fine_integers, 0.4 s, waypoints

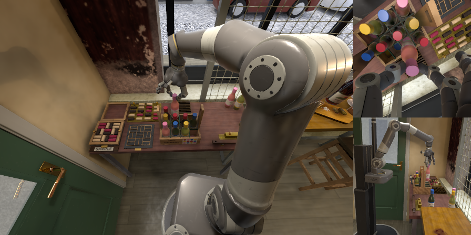R 534 278 1158, 4 10 -99, 38 92 10, 20, tips 0 -23 175, 30 94 176, 0 20 178, -30 95 176. Base. Camera 13 171 1664, 59 11 -80, 18 -98 0
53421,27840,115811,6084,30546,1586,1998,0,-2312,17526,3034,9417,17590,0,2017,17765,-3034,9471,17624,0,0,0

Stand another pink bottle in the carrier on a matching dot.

53202,27732,111156,6049,30562,1636,540,0,1249,15674,3034,9425,17583,0,-3040,14490,-3034,9459,17633,3,1,3
